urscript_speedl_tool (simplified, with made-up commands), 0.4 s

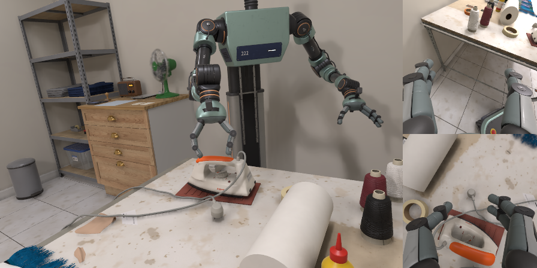R 10 251 726, -2 88 -47, -100 -2 2, 65, tips 0 -42 145, 12 41 147, -12 41 146. L 625 308 1081, -22 53 -82, -97 -8 21, 126, tips 0 75 145, 12 -74 147, -12 -74 147. Camera 1162, -3 26 97, 99 10 0

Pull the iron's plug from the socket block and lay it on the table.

right: speedl(in_tool([-0.020, -0.007, -0.043, 0.00, 0.00, 0.00]), a=5)
right: rq_move(121)
right: set_thumb([0.000, 0.000, 0.000])
right: set_index([0.000, 0.000, 0.000])
right: set_middle([0.000, 0.000, 0.000])
left: speedl(in_tool([0.000, 0.000, 0.000, 0.00, 0.00, 0.00]), a=5)
left: rq_move(0)
left: set_thumb([0.000, 0.000, 0.000])
left: set_index([0.000, 0.000, 0.000])
left: set_middle([0.000, 0.000, 0.000])
